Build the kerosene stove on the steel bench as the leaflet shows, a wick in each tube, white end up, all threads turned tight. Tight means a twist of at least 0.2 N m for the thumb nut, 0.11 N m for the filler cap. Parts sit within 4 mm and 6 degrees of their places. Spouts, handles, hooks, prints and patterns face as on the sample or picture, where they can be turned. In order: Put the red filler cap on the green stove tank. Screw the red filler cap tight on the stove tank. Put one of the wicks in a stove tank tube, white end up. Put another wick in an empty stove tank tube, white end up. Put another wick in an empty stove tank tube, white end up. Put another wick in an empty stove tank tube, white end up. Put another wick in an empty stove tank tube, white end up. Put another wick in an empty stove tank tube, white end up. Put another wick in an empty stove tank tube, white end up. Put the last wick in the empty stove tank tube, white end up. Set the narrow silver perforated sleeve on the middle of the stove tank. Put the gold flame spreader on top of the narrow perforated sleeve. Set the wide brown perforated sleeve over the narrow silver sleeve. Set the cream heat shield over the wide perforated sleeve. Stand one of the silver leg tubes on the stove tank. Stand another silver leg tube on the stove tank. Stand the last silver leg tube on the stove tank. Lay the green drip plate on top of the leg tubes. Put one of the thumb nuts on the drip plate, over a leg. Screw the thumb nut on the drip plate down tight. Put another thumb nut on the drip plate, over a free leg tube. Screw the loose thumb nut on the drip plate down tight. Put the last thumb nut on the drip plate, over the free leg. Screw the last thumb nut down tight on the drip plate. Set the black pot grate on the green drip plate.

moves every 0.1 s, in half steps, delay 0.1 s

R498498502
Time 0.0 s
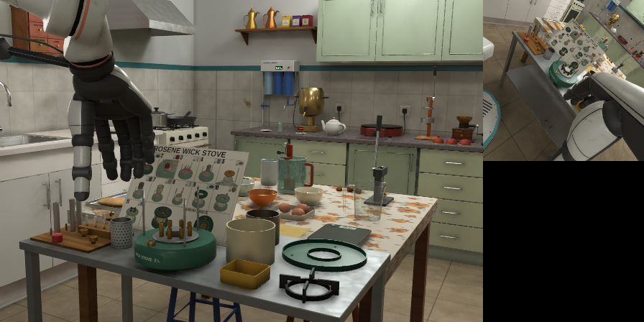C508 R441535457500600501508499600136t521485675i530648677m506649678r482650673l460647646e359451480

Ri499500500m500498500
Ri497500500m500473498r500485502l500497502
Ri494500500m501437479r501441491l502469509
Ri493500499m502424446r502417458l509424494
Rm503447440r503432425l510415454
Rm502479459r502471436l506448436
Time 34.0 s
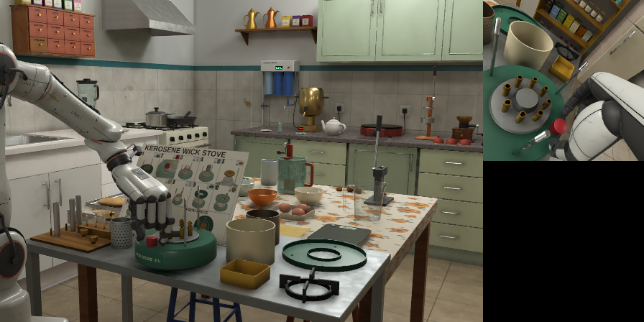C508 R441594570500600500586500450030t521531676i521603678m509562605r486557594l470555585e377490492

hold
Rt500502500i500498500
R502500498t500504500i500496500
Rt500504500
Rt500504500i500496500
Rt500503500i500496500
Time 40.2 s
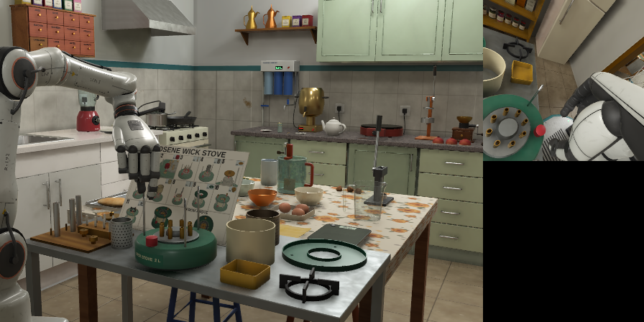C508 R436563576500600500553500415030t521531676i522602678m509561604r486558592l469557582e381491502

R471482533500462500500r500499502
R471486533500462500500m500500501
R471490533502462500500l501499501
R472494535502462500500
R470496535502462500500
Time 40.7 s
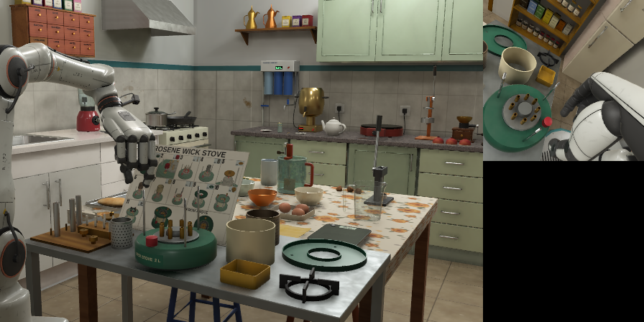C508 R430559585500600499577499437030t521531676i522602678m509562605r486557594l470556584e379491500

R469498533502464500500
R469498533502464500500
R472498535502462500500
R472498535502462502500
R472498535502462502500
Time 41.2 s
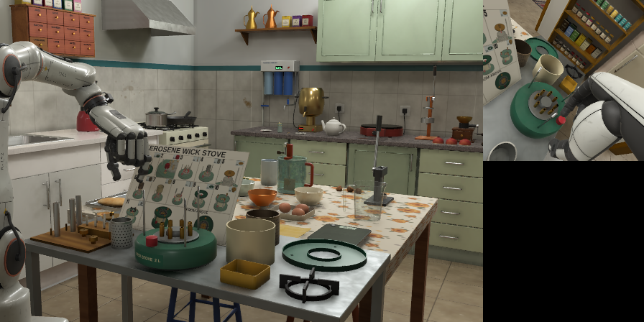C508 R421559595501600499596499471030t521531676i522602678m509562605r486557594l470556584e377490497

R470498535502462500500
R470498535502462500500
R470500535502462502500
R473502533502464502500
R473506533504464500500
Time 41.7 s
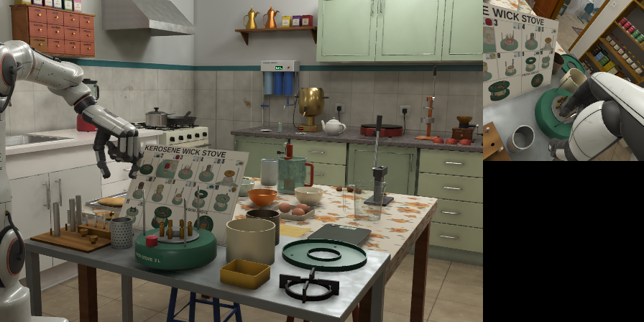C508 R412559605500600499600500506030t521531676i522602678m509562605r486557594l470556584e376490495

R471512533504462500500
R473518531502462502500
R475522531502462502500
R475540531502468502500
R475562531504474500500
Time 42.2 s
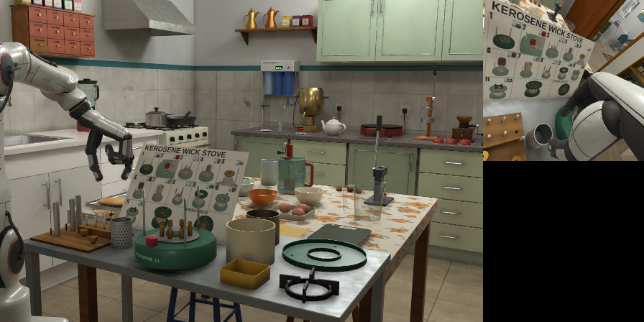C508 R405564615500600499592500540030t521531676i522602678m509562605r486557594l470556584e376490494

R481586525502484500500
R489598513502494502500
R494588504
R498568500
R502538498
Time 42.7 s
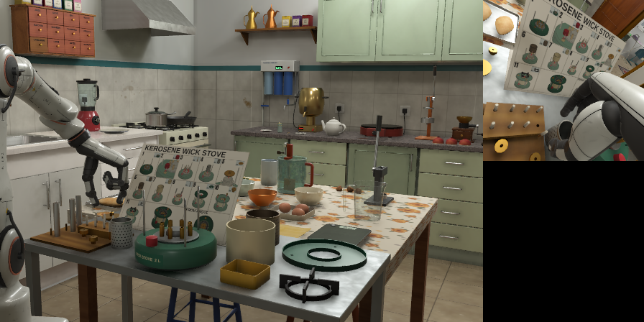C508 R401584619500600499587500549030t521531676i522602678m509562605r486557594l470556584e376491499

R502514498
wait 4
R502498498
hold
R502498498
hold
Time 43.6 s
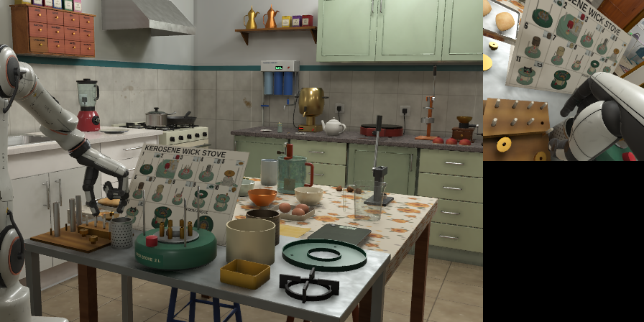C508 R401589619500600500587500549030t521531676i522602678m509562605r486557594l470556584e376491500

hold
R502508500i499499500
R504518500t500506500i499493500
R506522500t501512500i500488500
R504522502i501487500
R504522502t500510500i500494500
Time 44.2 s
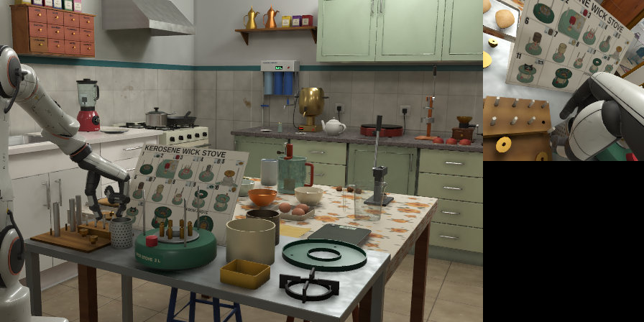C508 R402594620500600500587500549014t522541676i522591678m509562605r486557594l470556584e376491502

R502524500t500503500i500494500
R502524498t500502500
R500522498t500503500
R500512498t500504499i501495498m500500499r500500499
Rt500501500i500499500m499500500
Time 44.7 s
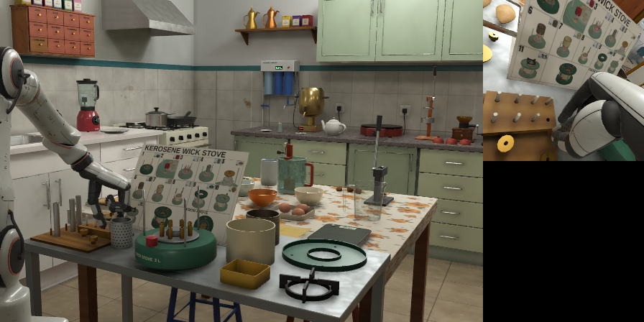C508 R402600620500600500587500549005t522547676i522584678m509562605r486557594l470556584e376492504

Rt500501500i500498500m500500499
Rt500504499i500495499m500500497r500501497l500500498
R502500500t500501500i500498500m500500501r500501500l500500501
Rt499503501i500497501r500500501l500500501
R502502500i500498501m500500502
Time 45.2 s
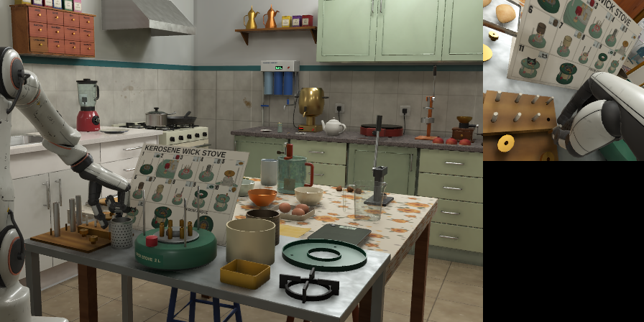C508 R402600620500600500587500549001t522549676i523581678m509562605r486557593l470556584e376492504

R500500498t500504500i501495500
Rt500506500i501494500
Rt500506500
Rt501504499i501495498m500500499
R500496498t502509496i502489495m500500496r500501496l501500497
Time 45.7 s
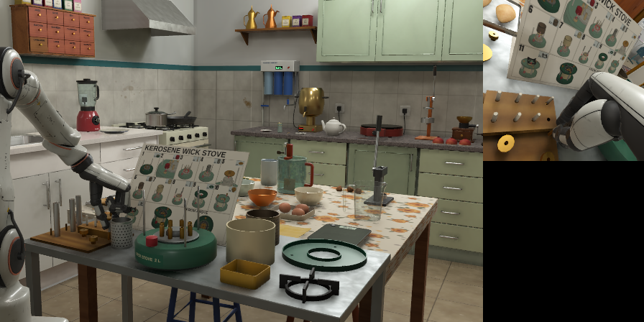C508 R402600620500600500587500549000t521553678i523577679m509562605r486557594l470556585e376492504

R500482498t502515494i503484493m500499495r500500496l501501496
R502460498t502517494m500500495r500500496
R510432496i502484494m500500495r500500496l501501496
R520414491500502500500m500500496r500500496
R541410482500508498500m500500496r500501496l500501497
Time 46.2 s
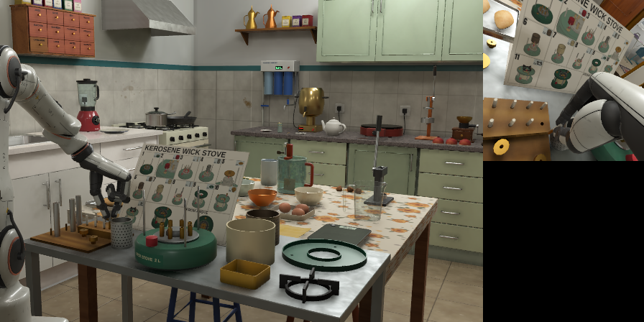C508 R404589619500600500587500549000t521554676i523576678m509562598r486557588l470557579e376491501

R563422473500516498500m500500496r500501496l500501497
R583442466498522498500m500500496r500501496l500501497
R594458462498526498500m500500496r500501496l500501497
R600474458498530498500m500501496l500501497
R602480457500530498500r499502498
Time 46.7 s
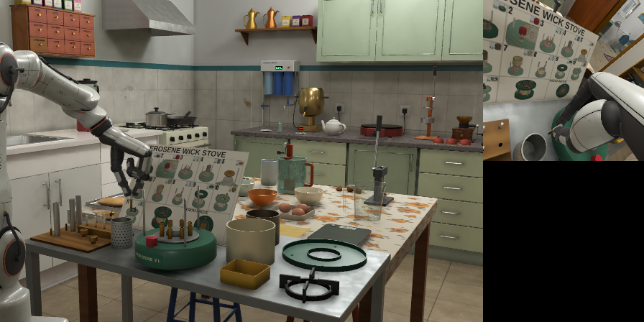C508 R426572610501600500595499530000t521554676i523576678m509562591r486559581l469559574e377490494

R604486457498530496500m500502498r499502498
R604488457498530494500
R602492459498526496500
R596498462498522496500
R567516473
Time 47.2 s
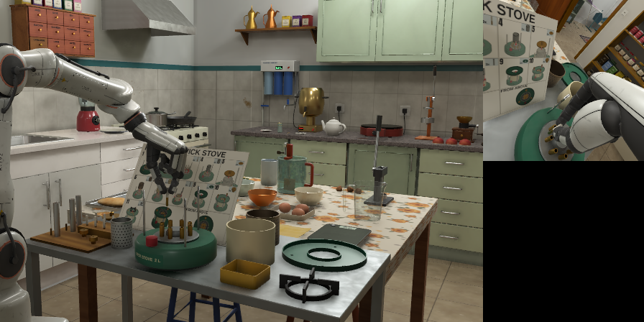C508 R453569600502600499600498506000t521554676i523576678m509564589r486560580l469559572e380491498

R533530485
R510522494
R502508498500502498500
R500500500
hold
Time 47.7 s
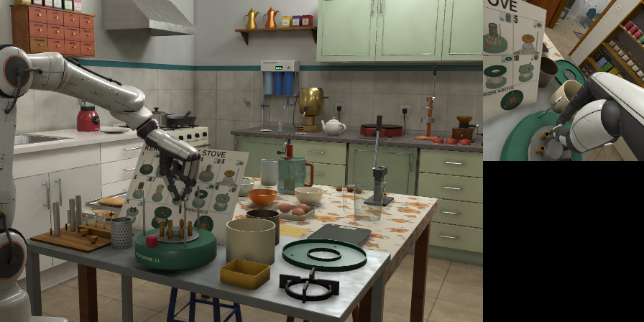C508 R458573598503600499600497503000t521554676i523576678m509564589r486560580l469559572e381491499

R500500498
R502504498
R502508498
R502510498
R502510498
R502510498
